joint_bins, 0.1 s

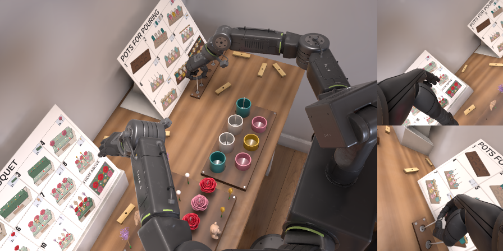R joints 69 67 -72 78 97 -53 -25, 581 -401 875, 0 0 -100, 87 50 0, 0, tips 14 31 90, 16 44 92, 6 36 62, -8 33 55, -18 33 50. L joints 140 36 -120 101 100 -62 52, 541 118 1132, 0 0 -100, -99 17 0, 81, tips 13 10 103, 18 -89 104, 3 -90 105, -11 -90 102, -24 -88 86. Torso joints 655. Base. Camera 148 532 1993, 27 -53 -81, -91 -41 -4

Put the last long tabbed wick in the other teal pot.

128 128 128 128 128 127 128 0 128 128 128 128 128 128 128 128 128 128 128 128 128 128 128 128 128 128 128 128 128 128 255 128 128 128 128 128 128 128 128 128 128 128 128 128 128 128 128 128 128 128
